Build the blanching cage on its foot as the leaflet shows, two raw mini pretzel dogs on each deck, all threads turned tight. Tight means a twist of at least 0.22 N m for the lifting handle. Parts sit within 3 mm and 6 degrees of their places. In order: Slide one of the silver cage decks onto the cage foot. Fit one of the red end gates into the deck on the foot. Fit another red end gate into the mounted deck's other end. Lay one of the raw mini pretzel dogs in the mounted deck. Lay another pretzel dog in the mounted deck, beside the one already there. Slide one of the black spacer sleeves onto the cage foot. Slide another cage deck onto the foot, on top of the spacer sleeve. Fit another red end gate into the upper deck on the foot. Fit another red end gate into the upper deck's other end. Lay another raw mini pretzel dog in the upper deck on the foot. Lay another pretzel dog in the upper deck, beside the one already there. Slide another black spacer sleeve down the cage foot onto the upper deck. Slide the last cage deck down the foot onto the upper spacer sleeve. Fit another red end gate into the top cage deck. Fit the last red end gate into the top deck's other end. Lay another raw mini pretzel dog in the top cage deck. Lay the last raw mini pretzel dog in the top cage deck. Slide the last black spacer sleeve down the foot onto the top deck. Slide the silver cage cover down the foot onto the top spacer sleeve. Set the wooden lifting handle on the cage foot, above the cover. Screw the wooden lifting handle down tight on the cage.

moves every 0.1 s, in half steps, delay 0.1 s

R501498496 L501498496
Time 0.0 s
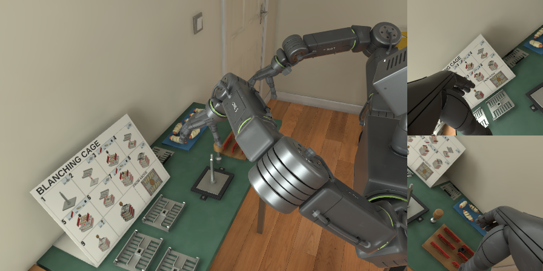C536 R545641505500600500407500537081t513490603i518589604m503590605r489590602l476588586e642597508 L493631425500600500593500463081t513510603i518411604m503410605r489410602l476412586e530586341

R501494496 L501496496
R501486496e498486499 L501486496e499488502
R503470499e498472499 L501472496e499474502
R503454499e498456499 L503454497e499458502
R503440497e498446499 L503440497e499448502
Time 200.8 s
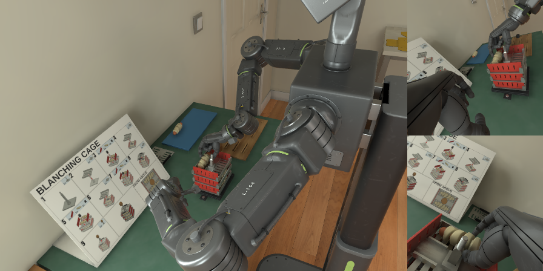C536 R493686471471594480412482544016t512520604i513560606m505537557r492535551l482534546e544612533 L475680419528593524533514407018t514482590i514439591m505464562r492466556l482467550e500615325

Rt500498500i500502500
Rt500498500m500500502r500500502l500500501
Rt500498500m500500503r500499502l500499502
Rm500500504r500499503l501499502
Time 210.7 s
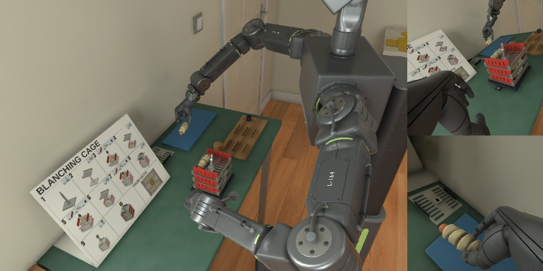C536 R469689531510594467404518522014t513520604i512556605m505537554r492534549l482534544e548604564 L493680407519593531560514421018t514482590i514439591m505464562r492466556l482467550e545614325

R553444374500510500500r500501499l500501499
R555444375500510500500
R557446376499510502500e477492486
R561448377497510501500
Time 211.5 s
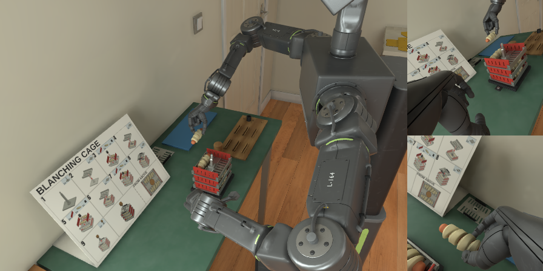C536 R487673493505594466407518533014t513520604i512556605m505538552r491536547l482535543e544602561 L493680407519593531560514421018t514482590i514439591m505464562r492466556l482467550e545615325

R578464382500510500500e420476430
R582484390498510499500e416472414
R582514403500508500500e414472403
R565544429500508500500e428496410
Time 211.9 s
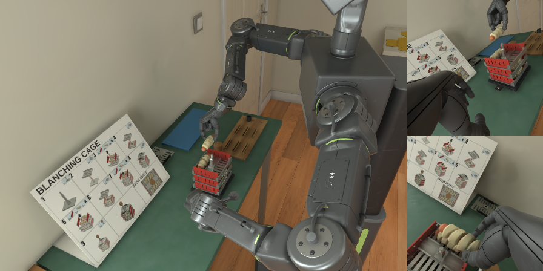C536 R498668474503594465409517539014t513520604i512556605m505538552r491536547l482535543e532600551 L493680407519593531560514421018t514482590i514439591m505464562r492466556l482467550e545615325

R543566459
R520564483
R509544497
R504520501
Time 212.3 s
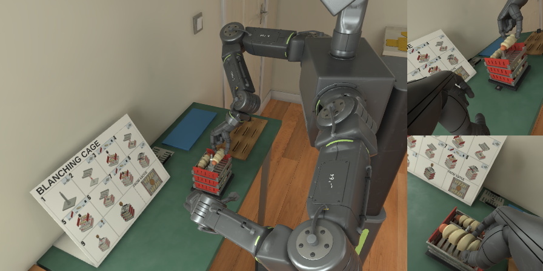C536 R506676465502594465411517542014t513520604i512556605m505538552r491536547l482535543e523602539 L493680407519593531560514421018t514482590i514439591m505464562r492466556l482467550e545615325

hold
hold
hold
R501512503500496500500t500509498i501491497
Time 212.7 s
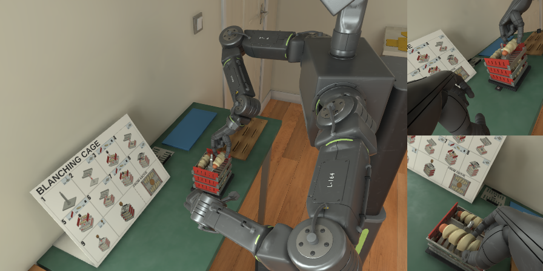C536 R506678465502594465411517542014t513520604i512556605m505538552r491536547l482535543e523604539 L493680407519593531560514421018t514482590i514439591m505464562r492466556l482467550e545615325

R499526504500492500500t500507499i501492498
R498532506500492500500t500506499i501493498m500500501r500500501l500500501
R501532504t500506499i501494499m500500502
R503528503t501505499i501495499m500499502r500499502l501500502e499514496
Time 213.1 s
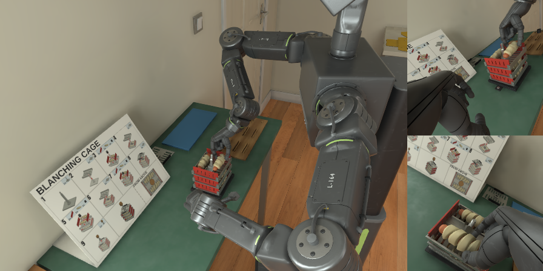C536 R506681465503594465410518539015t512519604i512556605m505538553r491536547l482535543e523605539 L493680407519593531560514421018t514482590i514439591m505464562r492466556l482467550e545615325

R504524501i501496499m500499502l501499502
R502516501m500499502r500499502
Rt500504499m500500502
Rl500500501
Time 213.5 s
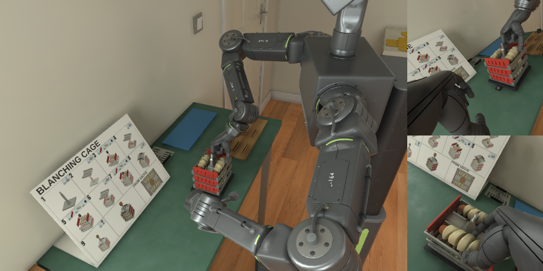C536 R506685465503594465409517538015t512519604i513556605m506537555r491535549l482534545e523607539 L493680407519593531560514421018t514482590i514439591m505464562r492466556l482467550e545615325

Rm500500501r500500501
Ri500496500m500500501
hold
Rm500500501
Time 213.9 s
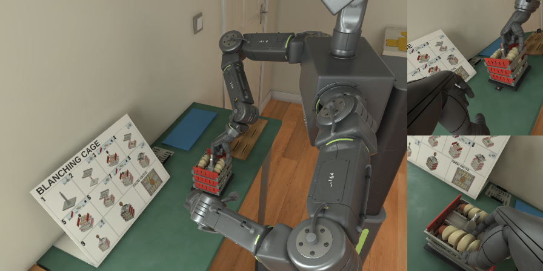C536 R506686465503594465409518538015t512519604i513557605m506537557r491535551l482534546e523608538 L493680407519593531560514421018t514482590i514439591m505464562r492466556l482467550e545615325

Rl501500501
R503500503i501496499
hold
hold
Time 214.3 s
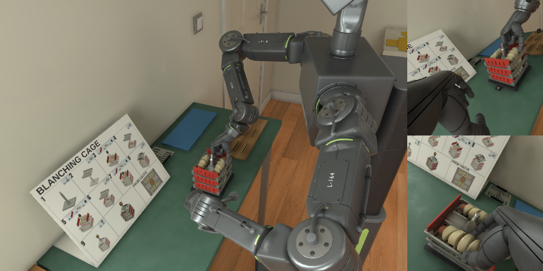C536 R506686465503594465409517539015t512519604i513557606m506537557r491535551l482534546e523608538 L493680407519593531560514421018t514482590i514439591m505464562r492466556l482467550e545615325

hold
R501498503t501503500i500497499
Rt500501500i500499500
Rt500499500i500501500
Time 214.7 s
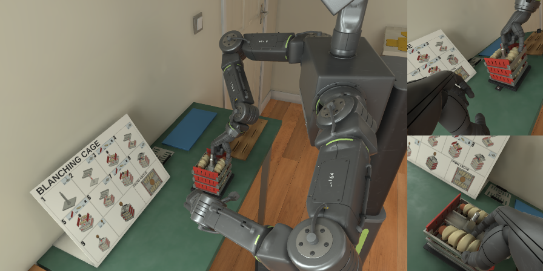C536 R506686465503594465409518539015t512519604i513557606m506537557r491535551l482534547e523608539 L493680407519593531560514421018t514482590i514439591m505464562r492466556l482467550e545615325

Rt500499500i500501500
Rt500498500i500502500
Rt500497500i500503500
Ri500505500m500500501r500500501
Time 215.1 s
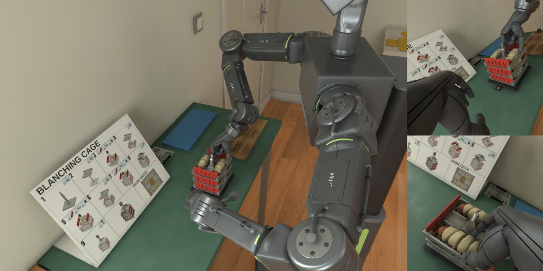C536 R506686465503594465409518539018t512517604i513559606m506537558r491535551l482534547e523608539 L493680407519593531560514421018t514482590i514439591m505464562r492466556l482467550e545615325

Rt500499500m500500503r500500502l500500501
Rt501501500m500500503r500499503
Rl500500501
Rm500500501l500500501
R502488501
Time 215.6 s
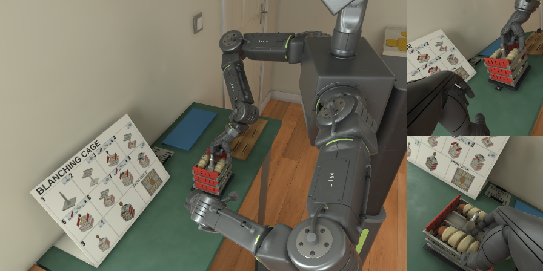C536 R506686465503594465409517539021t513516604i513563606m506537561r491534554l482534548e523608539 L493680407519593531560514421018t514482590i514439591m505464562r492466556l482467550e545615325

R503476505
R500458519m500500501
R497448541r500500501l500500501e526452544
R492456577i500499499e551450571
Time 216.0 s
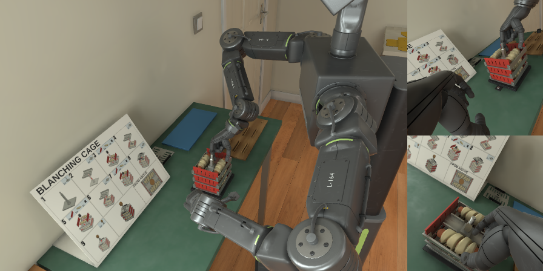C536 R506682466503594465409517539021t513516604i513563606m506536561r491534554l482534548e524606540 L493680407519593531560514421018t514482590i514439591m505464562r492466556l482467550e545615325

R491472611499502502500
R497494633499508504500m500500501l500499501e608490613
R504508644499514504500e631520614
R514518645498518506500e647538604
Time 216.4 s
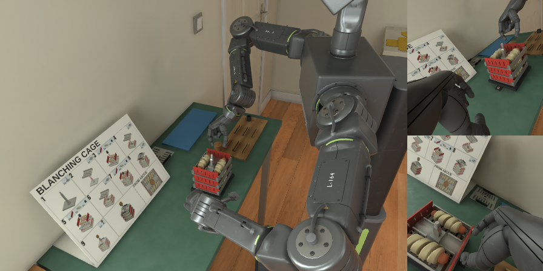C536 R504678483502594465410517540020t513516604i513562605m506536562r491534555l482533550e534600553 L493680407519593531560514421018t514482590i514439591m505464562r492466556l482467550e545615325

R523524644500520506500l501500500e659542594
R532528643501522509500
R540530641501524509500
R548532637501526511500
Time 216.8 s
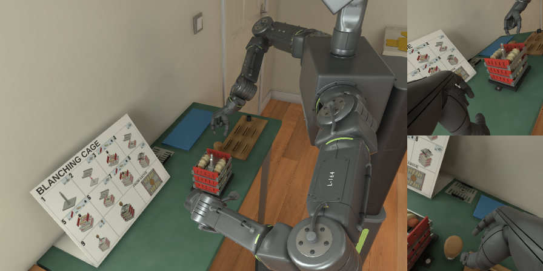C536 R507682505495593464414514549020t513516604i513562605m506536563r491534555l482533550e558605569 L493680407519593531560514421018t514482590i514439591m505464562r492466556l482467550e545615325

R557532634501526511500
R565532630501526511500
R570530628501526509500
R578528624501526509500
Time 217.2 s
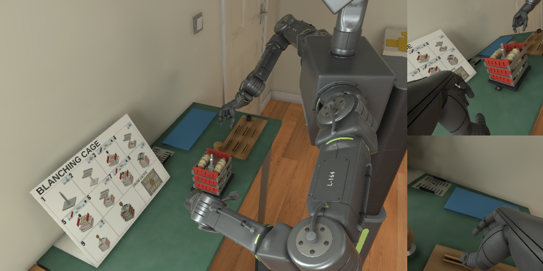C536 R515687526485593466421509561020t513516604i513562605m506536563r491534555l482533550e581606575 L493680407519593531560514421018t514482590i514439591m505464562r492466556l482467550e545615325

R583528619501526509500
R589526615503526509500
R594526612503524509500e608478478
R597524609504524508500e605482473 Le500502500
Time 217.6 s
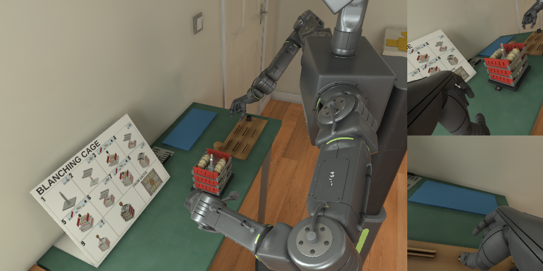C536 R527691545475592469430505571020t513516604i513562605m506536563r491534555l482533550e601603574 L493680407519593531560514421018t514482590i514439591m505464562r492466556l482467550e545615325

R600524608502522507500
R601520604502522507500
R598520601502518507500
R586516591501514504500
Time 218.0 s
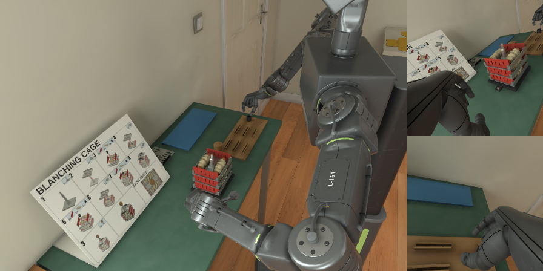C536 R542695562468591474439502579020t513516604i513562605m506536563r491534555l482533550e617600570 L493680407519593531560514421018t514482590i514439591m505464562r492466556l482467550e545615325

R571514578
R548510553
hold
hold
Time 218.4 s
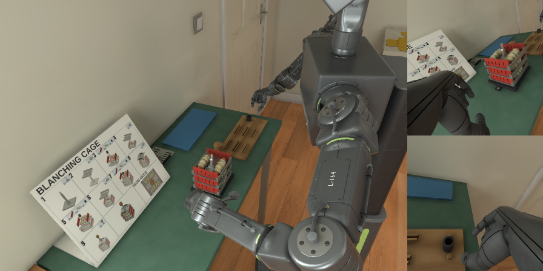C536 R553697574466591475443501582020t513516604i513562605m506536563r491534555l482533550e628600564 L493680407519593531560514421018t514482590i514439591m505464562r492466556l482467550e545615325

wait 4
R501498498
hold
hold
R473512479502500501500t500501500
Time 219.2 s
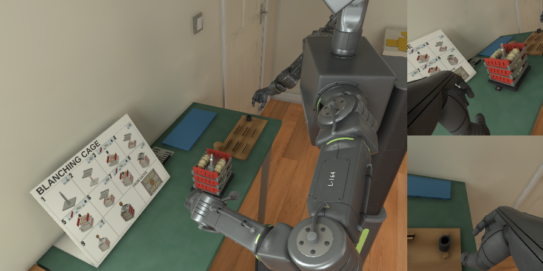C536 R553697575466591475443501582020t513516604i513562605m506536563r491534555l482533550e629600564 L493680407519593531560514421018t514482590i514439591m505464562r492466556l482467550e545615325

R449526462t500503500i500498500m500500499r500500499
R438538457t500501500i500499500m499500500r500500501e410524544
R448540464t500503500i500498500m500500499r500500499e397510546
R469538479t500499500i500501500m500500501r500500501e397502540
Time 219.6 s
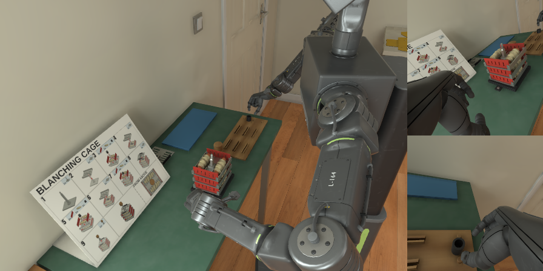C536 R546701570465591476443500582018t513518604i513561605m505536562r492534555l482533550e623603567 L493680407519593531560514421018t514482590i514439591m505464562r492466556l482467550e545615325

R485536487e410502530
R496526492
hold
hold
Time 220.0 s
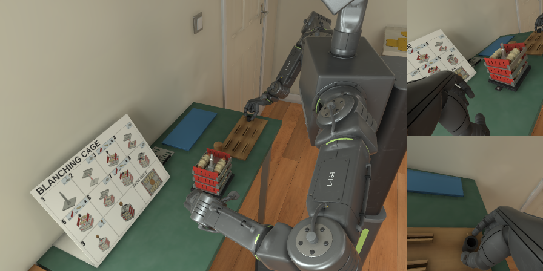C536 R543706568465591476443500582019t513517604i513562605m505536563r492534556l482533550e608603573 L493680407519593531560514421018t514482590i514439591m505464562r492466556l482467550e545615325

hold
Rm500500499
hold
Rt500502500i500499500
Rt500504500i500497500
Rt500504500
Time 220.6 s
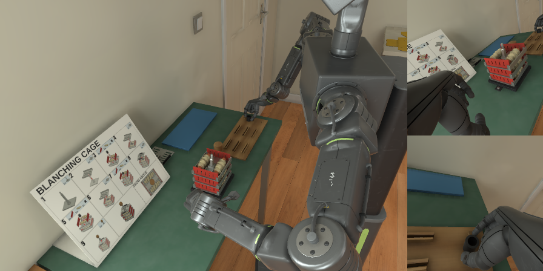C536 R543707568466591476443500582018t513518604i513561605m505536562r492534556l482533550e607604573 L493680407519593531560514421018t514482590i514439591m505464562r492466556l482467550e545615325

Rt500504500i500497500
Rt500503500i500497500
Rt500503500
Rt500503500i500497500
Rt500503500
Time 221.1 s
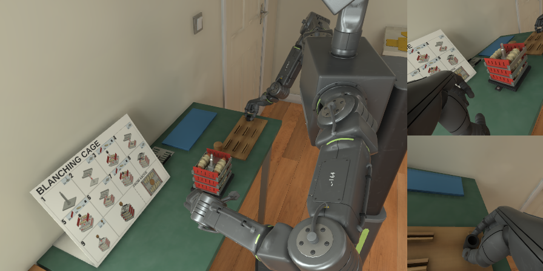C536 R543707568466591476443500582011t513523604i513557605m505536562r492534556l482533550e607604573 L493680407519593531560514421018t514482590i514439591m505464562r492466556l482467550e545615325

Rt500499500i500499500
Rt500503499i500497499r500500499
R503496499t500505499i500496499m500500498r500500497l500500498
R501482498i500496499m500500497
R498466493500496500500t500505499l500500498e529482495
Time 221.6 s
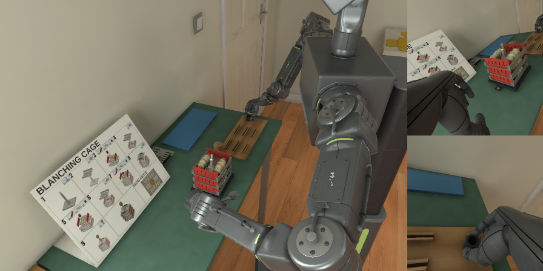C536 R543707568466591476443500582009t513525604i513556605m505536561r492534554l482533549e607604573 L493680407519593531560514421018t514482590i514439591m505464562r492466556l482467550e545615325

R481454469500484500500m500500497r500500498l500500498e523482495
R460450436500466500500r500500498
R437450404500448500500i501495499m500500498r500500498l500500498
R422452382500434500500
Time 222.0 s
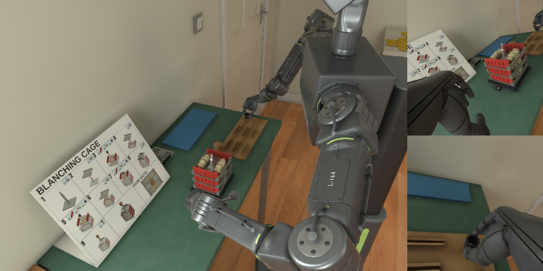C536 R540700563468591473435500576009t513525604i513556605m505536557r492533552l482533546e610601572 L493680407519593531560514421018t514482590i514439591m505464562r492466556l482467550e545615325

R415452372499424502500
R415452367499416502500
R417452368500412500500m500501499r500501499l500501499
R419452368498410499500
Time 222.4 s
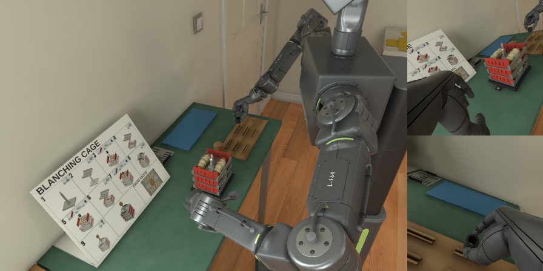C536 R527693543482591463410500545009t513525604i513556605m505536557r492533551l482533545e604601574 L493680407519593531560514421018t514482590i514439591m505464562r492466556l482467550e545615325

R421452374497414501500
R424454377497416503500
R424454379497416503500
R423452374497414501500
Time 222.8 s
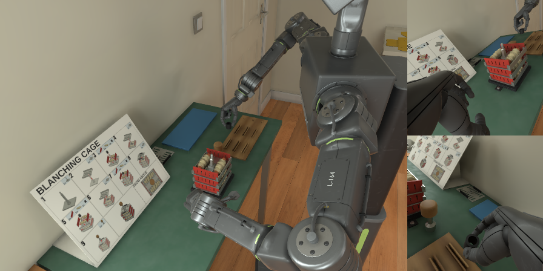C536 R515687524501591459400501500009t513525604i513556605m505537556r492534550l482534545e592605575 L493680407519593531560514421018t514482590i514439591m505464562r492466556l482467550e545615325

R422450370497412501500
R422448363497410501500e342516468
R422446359497408501500
R420446356498410499500
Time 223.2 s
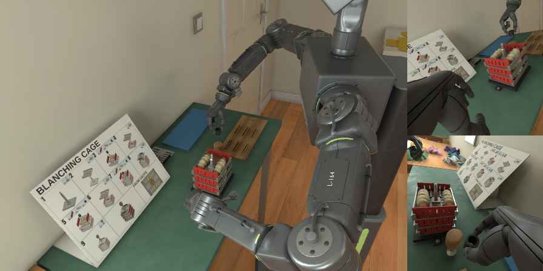C536 R503680504520591464411501455009t513525604i513556605m505537556r492534550l482534545e572609573 L493680407519593531560514421018t514482590i514439591m505464562r492466556l482467550e545615325

R422448359498416499500
R425452362498422499500
R431460375497436501500
R442470393497448501500e390514399
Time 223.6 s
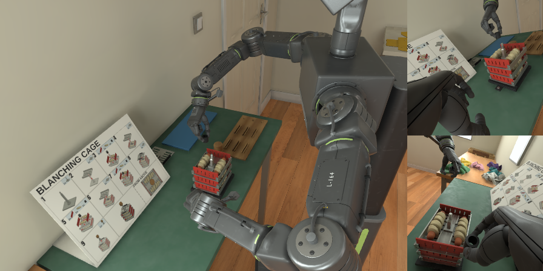C536 R491672483535591476440501420009t513525604i513556605m505537556r492534550l482534545e546612561 L493680407519593531560514421018t514482590i514439591m505464562r492466556l482467550e545615325

R459482426499466502500e424506423
R478490459
hold
hold
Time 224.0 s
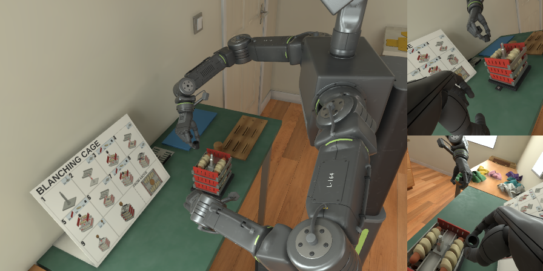C536 R484669471538591482457501410009t513525604i513556605m505537556r492534550l482534545e531614548 L493680407519593531560514421018t514482590i514439591m505464562r492466556l482467550e545615325

R504498501
hold
hold
R526502492
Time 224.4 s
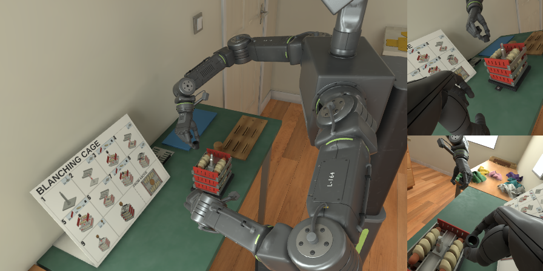C536 R484669471538591482457501410009t513525604i513556605m505537556r492534550l482534545e531614547 L493680407519593531560514421018t514482590i514439591m505464562r492466556l482467550e545615325

R560504477498500499500t501505499r500501499
R582508468
R584510468
R562516476e510502509
